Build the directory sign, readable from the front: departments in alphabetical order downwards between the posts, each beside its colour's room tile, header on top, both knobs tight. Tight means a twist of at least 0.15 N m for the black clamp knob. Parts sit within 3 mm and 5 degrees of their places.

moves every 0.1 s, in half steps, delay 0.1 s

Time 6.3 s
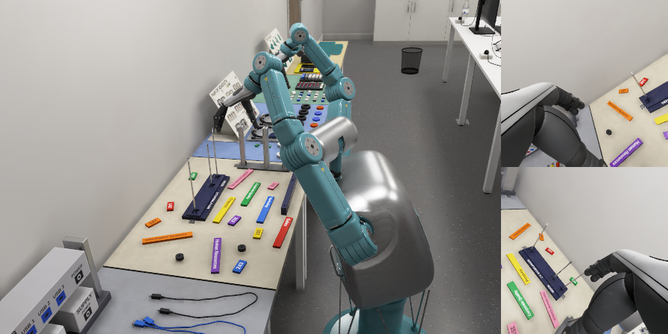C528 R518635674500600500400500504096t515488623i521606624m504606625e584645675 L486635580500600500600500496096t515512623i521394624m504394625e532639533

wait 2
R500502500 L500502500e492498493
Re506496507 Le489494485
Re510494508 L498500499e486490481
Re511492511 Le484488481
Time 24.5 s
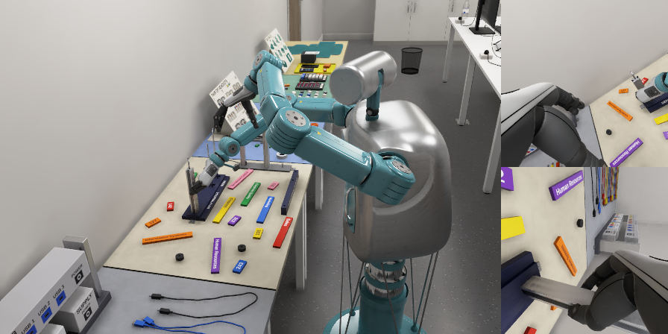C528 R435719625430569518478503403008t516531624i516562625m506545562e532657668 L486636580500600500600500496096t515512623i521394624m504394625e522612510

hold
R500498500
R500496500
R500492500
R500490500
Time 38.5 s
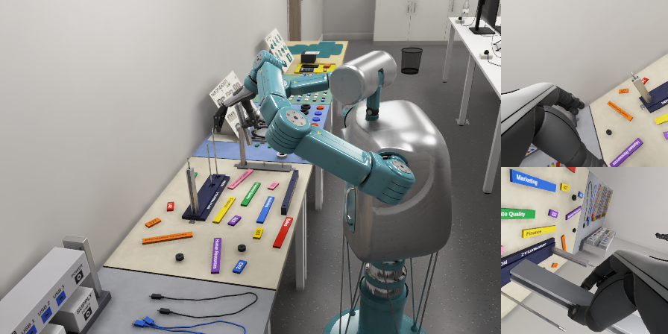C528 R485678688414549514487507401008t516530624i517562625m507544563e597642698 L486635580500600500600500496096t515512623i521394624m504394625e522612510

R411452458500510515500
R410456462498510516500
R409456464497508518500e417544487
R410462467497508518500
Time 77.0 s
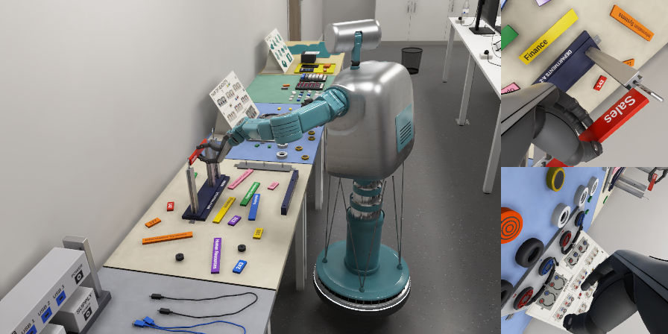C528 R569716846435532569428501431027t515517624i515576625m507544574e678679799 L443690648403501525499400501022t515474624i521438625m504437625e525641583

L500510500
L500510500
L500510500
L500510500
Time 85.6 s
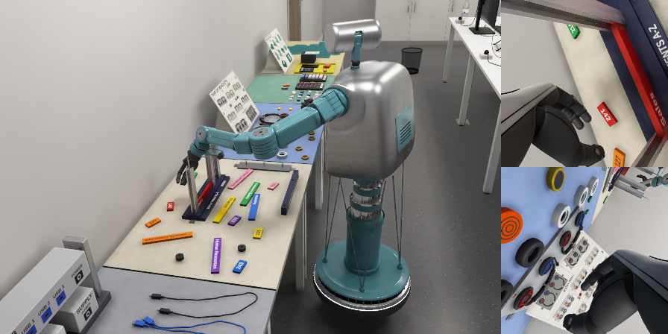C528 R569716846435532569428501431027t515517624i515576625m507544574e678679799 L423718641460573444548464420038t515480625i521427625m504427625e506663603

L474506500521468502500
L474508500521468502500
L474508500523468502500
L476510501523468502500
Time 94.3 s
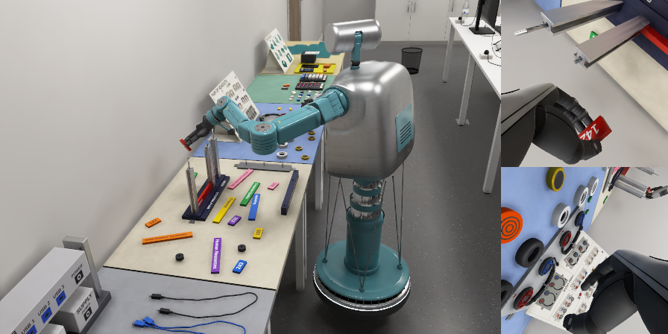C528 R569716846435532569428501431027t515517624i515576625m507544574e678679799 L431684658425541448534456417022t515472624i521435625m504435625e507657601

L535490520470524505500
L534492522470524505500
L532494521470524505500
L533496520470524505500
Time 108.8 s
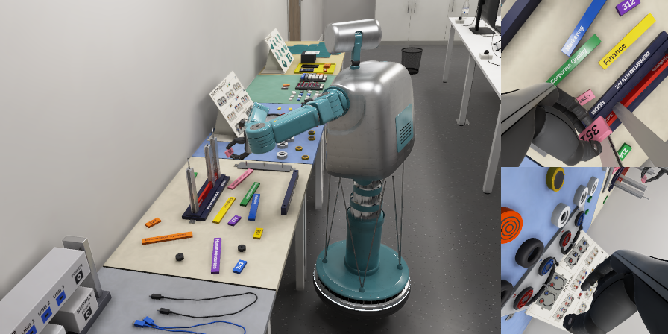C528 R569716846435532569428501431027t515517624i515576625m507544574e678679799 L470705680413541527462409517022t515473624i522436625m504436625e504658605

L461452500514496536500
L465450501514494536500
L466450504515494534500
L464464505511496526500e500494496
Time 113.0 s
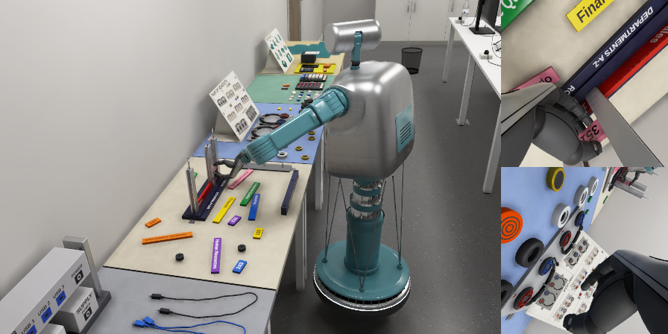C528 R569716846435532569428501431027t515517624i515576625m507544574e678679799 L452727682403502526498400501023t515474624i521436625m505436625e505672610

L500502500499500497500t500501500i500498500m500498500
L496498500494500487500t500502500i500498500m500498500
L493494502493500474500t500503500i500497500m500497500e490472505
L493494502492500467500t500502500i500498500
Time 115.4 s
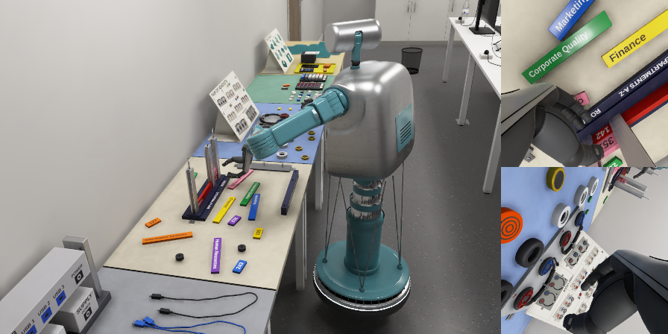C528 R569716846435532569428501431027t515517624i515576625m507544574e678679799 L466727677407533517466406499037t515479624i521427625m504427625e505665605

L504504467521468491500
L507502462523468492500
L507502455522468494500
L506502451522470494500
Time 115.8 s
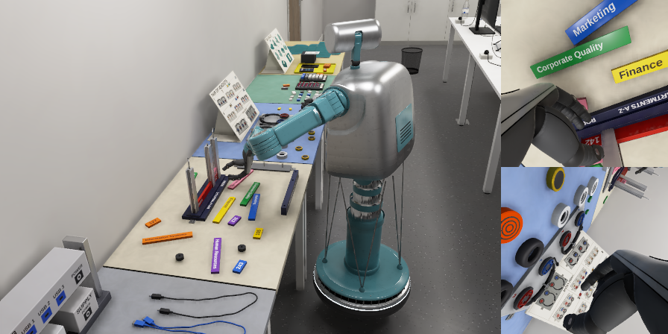C528 R569716846435532569428501431027t515517624i515576625m507544574e678679799 L467727670407537501464410476038t515479624i521426625m504427625e508663601

L505504444520470493500
L505502439521470491500
L506502436521470491500
L508502430522470494500
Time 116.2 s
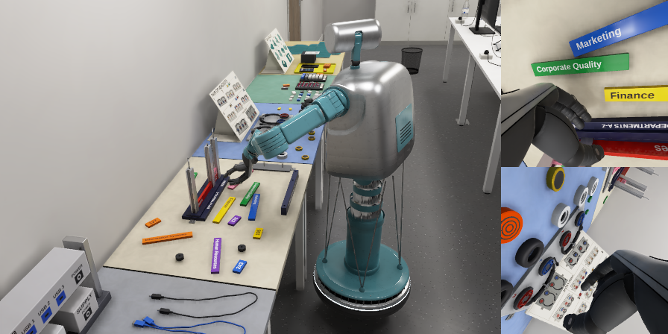C528 R569716846435532569428501431027t515517624i515576625m507544574e678679799 L468728658411543486467417454038t515479624i521426625m504427625e514657592

L508504426522468494500
L509502424520468493500
L507502421521470491500
L508504419521470491500e552458467
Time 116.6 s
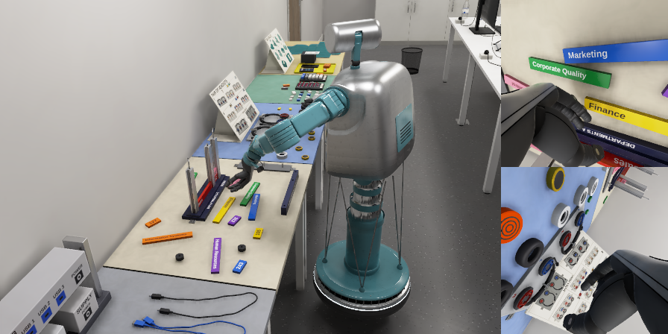C528 R569716846435532569428501431027t515517624i515576625m507544574e678679799 L470729642418551474476428435038t515479624i521426625m504427625e523648584

L507502417520468493500
L508502415522468494500
L509504413523470492500
L507504410521470491500
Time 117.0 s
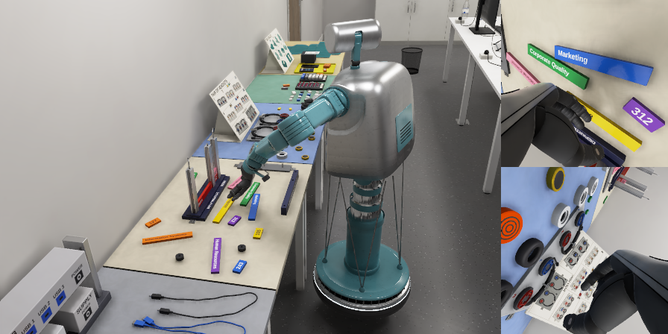C528 R569716846435532569428501431027t515517624i515576625m507544574e678679799 L473730624428560465489440420038t515479624i521426625m504427625e534639578

L507502410520470493500
L507502412520468493500
L507504412520468493500
L507504412520470493500
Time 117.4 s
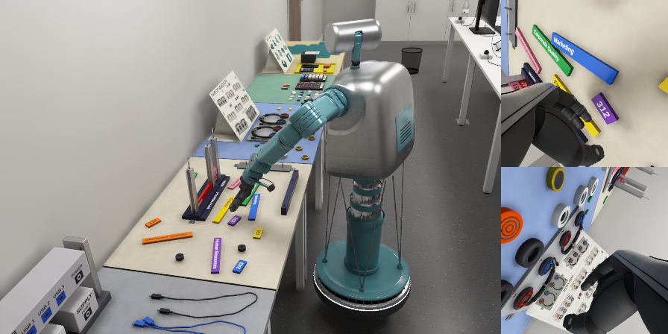C528 R569716846435532569428501431027t515517624i515576625m507544574e678679799 L475731605440570460505454411038t515479624i521426625m504427625e542631576

L507504412521470491500
L505502416523470492500
L504502418522468494500
L506502420520468493500
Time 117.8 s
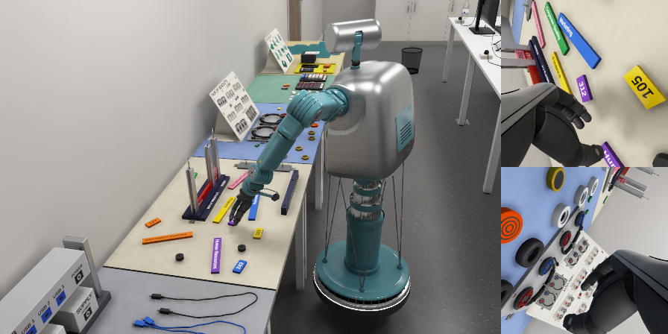C528 R569716846435532569428501431027t515517624i515576625m507544574e678679799 L477732586454579460524468408038t515479624i521426625m504427625e539623580

L505502422520470493500
L503504426520470493500
L504506429520470493500
L505504433520468493500
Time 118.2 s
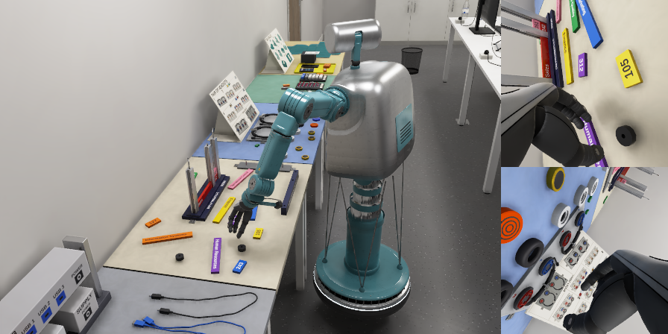C528 R569716846435532569428501431027t515517624i515576625m507544574e678679799 L478733570467587464543480412038t515479624i521426625m504427625e533623583

L503504437522468494500
L502504441522468494500
L502504445520470493500
L502504451520470493500
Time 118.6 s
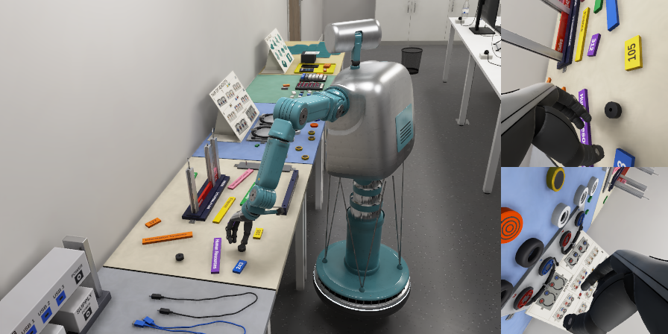C528 R569716846435532569428501431027t515517624i515576625m507544574e678679799 L480734556480594473562491422038t515479624i521426625m504427625e529630583

L502504456520468493500
L500506461521468491500
L499506470521468491500
L501506477520468493500
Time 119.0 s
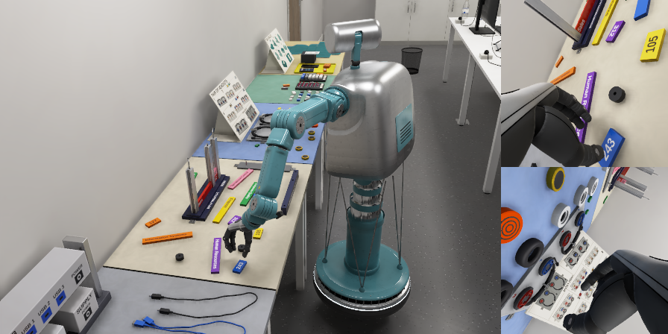C528 R569716846435532569428501431027t515517624i515576625m507544574e678679799 L481735547490598484578498437038t515479624i521426625m504427625e526639582

L500506483519470495500
L498504488517474494500
L498504495513480494500
L501504498507488498500
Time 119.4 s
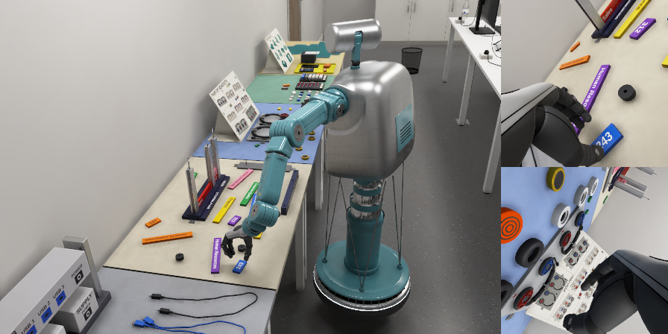C528 R569716846435532569428501431027t515517624i515576625m507544574e678679799 L481736544497600498589501455038t515479624i521426625m504427625e526646582

L500502500502496501500
L500500500500500500500
hold
L500502500
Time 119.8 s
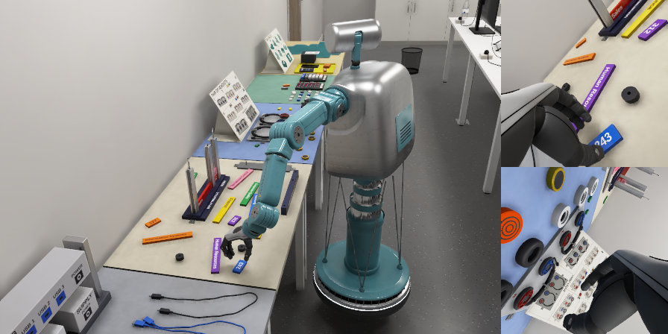C528 R569716846435532569428501431027t515517624i515576625m507544574e678679799 L481736544499600501592502460038t515479624i521426625m504427625e526648582

L500510500
L500520500
L498532499
L499538497
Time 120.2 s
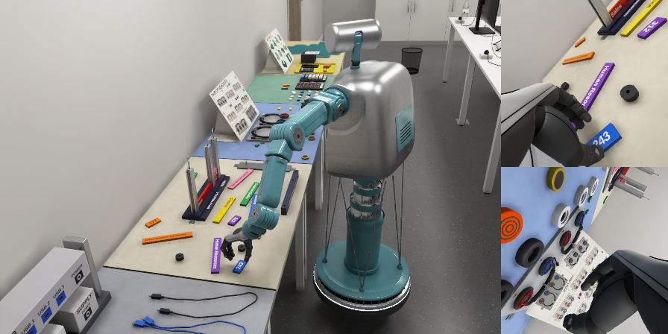C528 R569716846435532569428501431027t515517624i515576625m507544574e678679799 L481739544499600501592502460038t515479624i521426625m504427625e525650582

L499534497
L499526497498500499500
L501514498
hold
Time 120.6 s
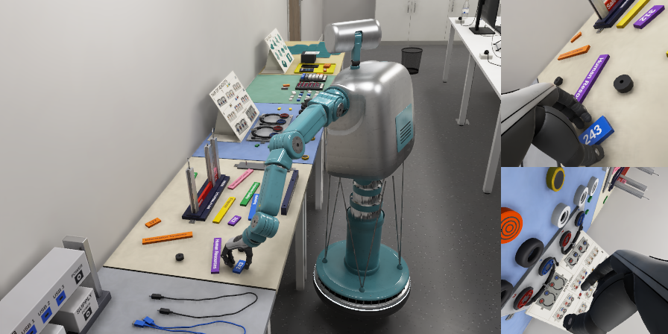C528 R569716846435532569428501431027t515517624i515576625m507544574e678679799 L480745543499600500591501460038t515479624i521426625m504427625e525658583

hold
L500502500t500501500
Lt500497500i500503500m500502500
Lt500495500i500505500m500505500
Li500505500
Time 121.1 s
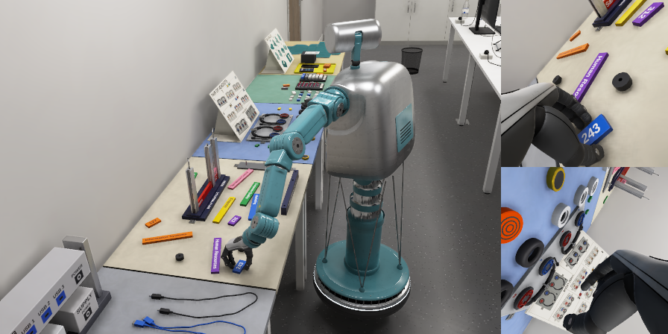C528 R569716846435532569428501431027t515517624i515576625m507544574e678679799 L481746543499600500591501460036t515478624i521428625m504428625e525659583

Lt500495500i500505500m500505500
Lt500495500i500505500m500505500
Lt500495500i500505500m500505500
Lt500499500i500505500m500505500
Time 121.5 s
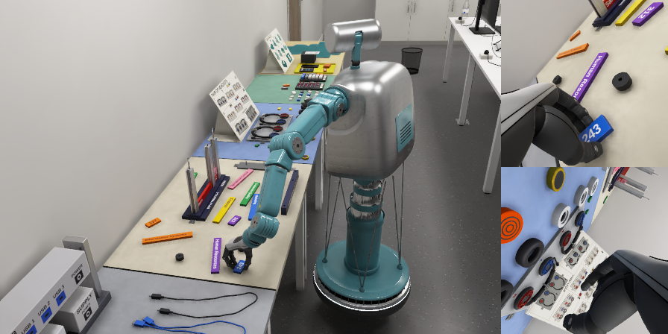C528 R569716846435532569428501431027t515517624i515576625m507544574e678679799 L481746543499600500591500460026t515475625i521434626m505434625e525658583

Lt500495498i499503499m500501499
Lt501487497i499506498m500502499
Lt502479494i499510496m500504498
L499500502t502479494i500511496m500505498
L499488502t502479494i500512496m500506498
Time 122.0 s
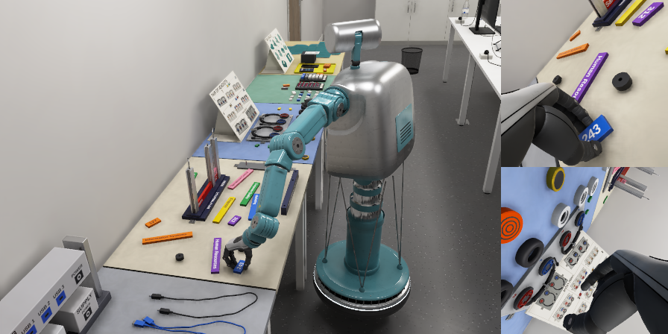C528 R569716846435532569428501431027t515517624i515576625m507544574e678679799 L481746543499600500591501460023t515473624i521436625m504435625e525659583

L500472500t502480494
L502456501502502501500m500507497
L504446501505506504500
L512438509512512509500
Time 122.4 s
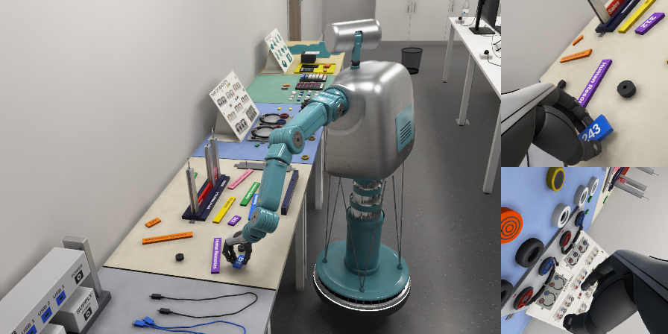C528 R569716846435532569428501431027t515517624i515576625m507544574e678679799 L481739543498600501591502459022t515472624i522436625m504435625e525653582

L521436519519518516500
L522436532524520522500
L518438546524520522500
L514438562523520524500
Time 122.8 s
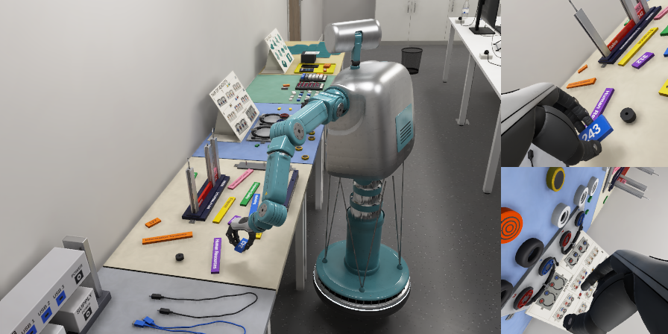C528 R569716846435532569428501431027t515517624i515576625m507544574e678679799 L484726549487598515584519449022t515472624i522436625m504435625e526646582

L512442573522518526500
L510444584521514528500
L507446591521514528500
L503450596519512527500
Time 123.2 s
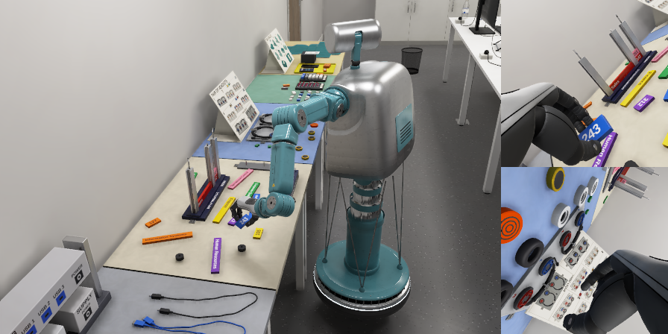C528 R569716846435532569428501431027t515517624i515576625m507544574e678679799 L486713566471590532571543445022t515472624i522436625m504435625e528634582

L500456597519508527500
L500460599518506526500
L496462602518506526500
L494464603518504524500
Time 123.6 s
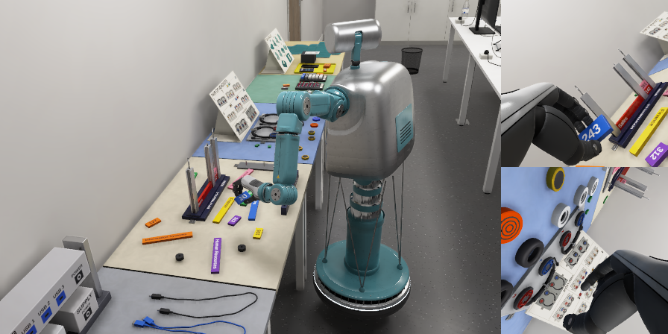C528 R569716846435532569428501431027t515517624i515576625m507544574e678679799 L486703587456578544558562447022t515472624i522436625m504435625e532623584

L494466603516502524500
L492470602514500525500
L491472604514500525500
L489474605514498525500
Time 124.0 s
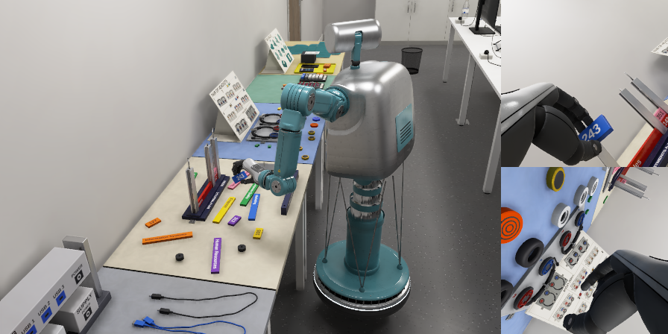C528 R569716846435532569428501431027t515517624i515576625m507544574e678679799 L483695609443563552544577455022t515472624i522436625m504435625e535618584

L487474604515496523500
L487476604516494524500
L484480606514492525500
L482482605514490525500
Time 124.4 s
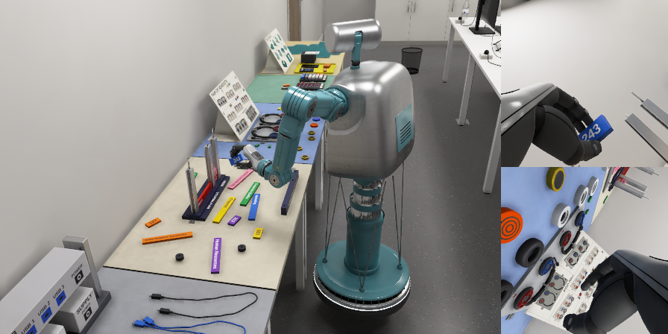C528 R569716846435532569428501431027t515517624i515576625m507544574e678679799 L480689632431546556531588465022t515472624i522436625m504435625e536621582

L480484606515488523500
L478488605515486523500
L475490606515484523500
L470494604515482523500
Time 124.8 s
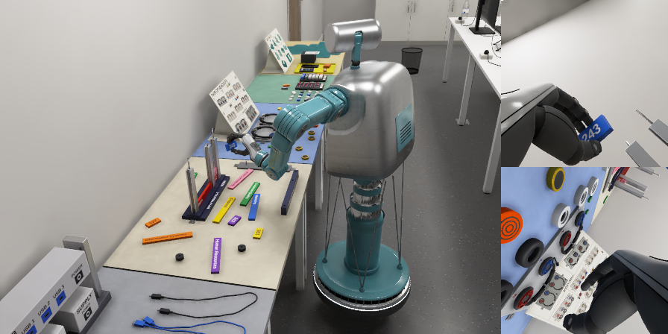C528 R569716846435532569428501431027t515517624i515576625m507544574e678679799 L475685654419527552518596477022t515472624i521436625m504435625e529637581

L466498603517478522500
L461506594518474520500
L457512582517472517500
L454520561516472515500
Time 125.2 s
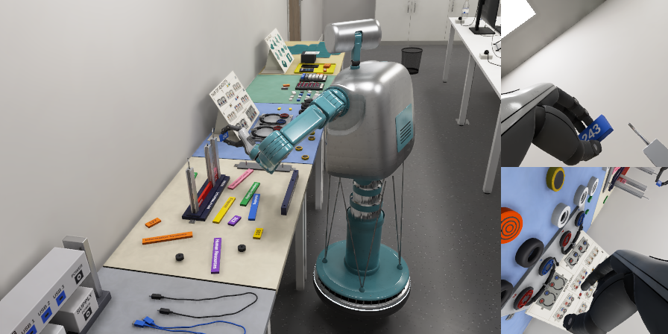C528 R569716846435532569428501431027t515517624i515576625m507544574e678679799 L466685675408508539505600492022t515472624i522436625m504435625e516662591

L453524542515474512500
L456522524509484506500
L463514513
L469510507
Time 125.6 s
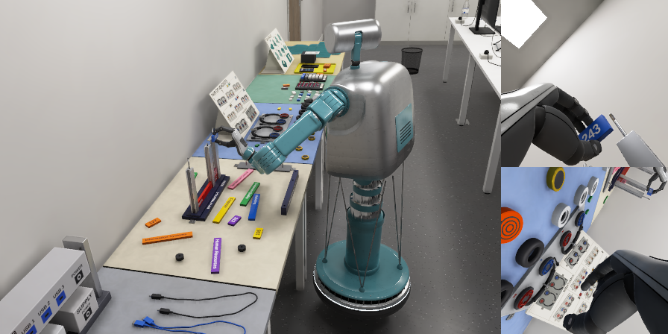C528 R569716846435532569428501431027t515517624i515576625m507544574e678679799 L456689682403498525499600500022t515472624i522436625m504435625e510679606

L476508506500500500500
L488504504
hold
L500500500
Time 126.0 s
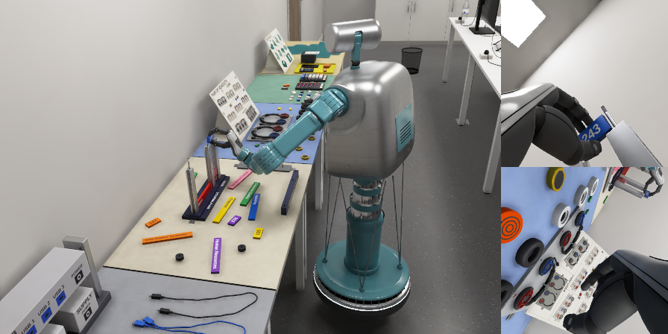C528 R569716846435532569428501431027t515517624i515576625m507544574e678679799 L452690683403498525498600501022t515472624i522436625m504435625e510681609

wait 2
L499502497498498499500
L500504496496498500500e496494500
L500506496
L501508498
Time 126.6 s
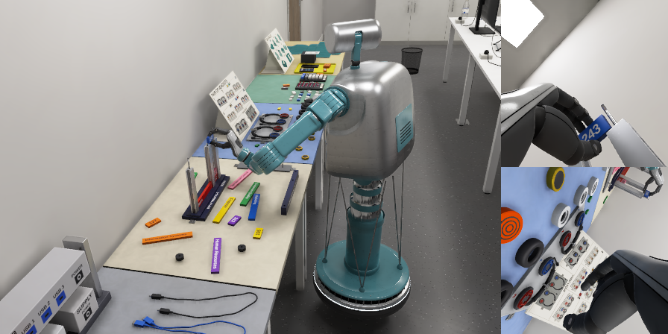C528 R569716846435532569428501431027t515517624i515576625m507544574e678679799 L452691683403499524499600499022t515472624i522436625m504435625e509680609

L500510500
L500510500
L500510500
L500510500
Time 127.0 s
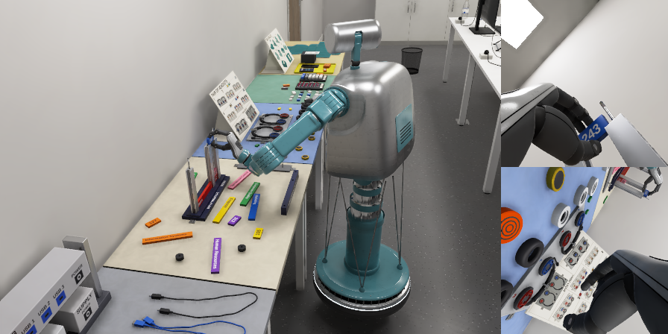C528 R569716846435532569428501431027t515517624i515576625m507544574e678679799 L452692682403499524498600499022t515472624i521436625m504435625e509681609

L500506500
hold
hold
L500516500
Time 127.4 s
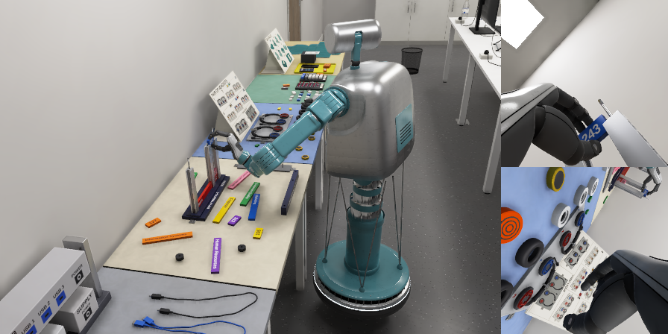C528 R569716846435532569428501431027t515517624i515576625m507544574e678679799 L452694682403499524498600499022t515472624i522436625m504435625e509682609

L500534500
L500550500
L500560500501500498500
L499562502498500488500
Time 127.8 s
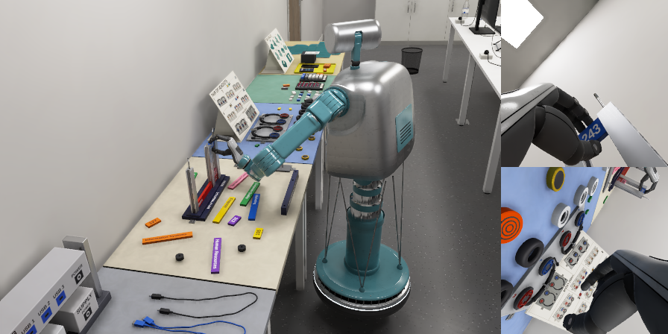C528 R569716846435532569428501431027t515517624i515576625m507544574e678679799 L452700682403499524498600498022t515472624i521436625m504435625e510685612

L497560501494498478500
L496550500494498476500
L496540500495500481500e499498502
L496524500496500488500
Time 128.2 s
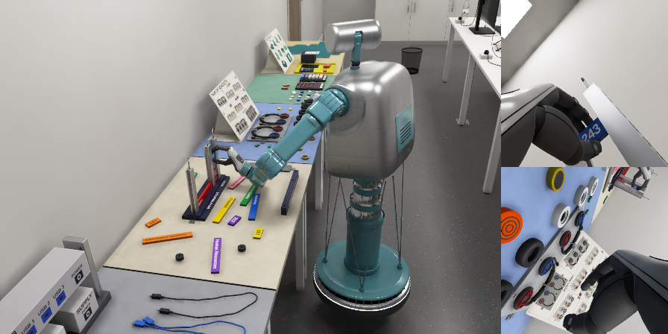C528 R570716846435532569428501431027t515517624i515576625m507544574e678679799 L452713682403511523510599496022t515473624i521436625m504436625e512689614

hold
hold
hold
L497504501t501485496i499509498m500505499
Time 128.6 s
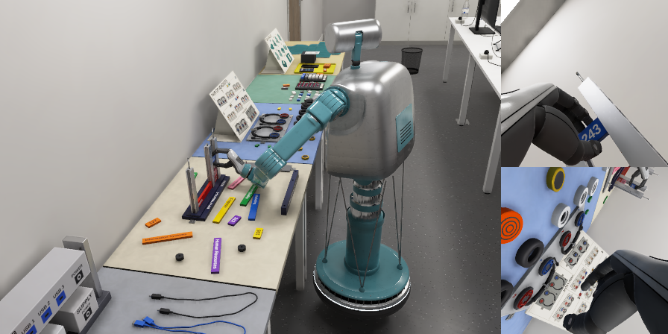C528 R570716846435532569428501431027t515517624i515576625m507544574e678679799 L452716682404515523515599495022t515473624i521436625m504436624e512689614

Lt500495499i500503499m500502500
L496504500t500501500i500499500m500499500
L496504500499500497500t500501500i500499500m500499500
L495512502497500490500t500501500i500498500m500498500
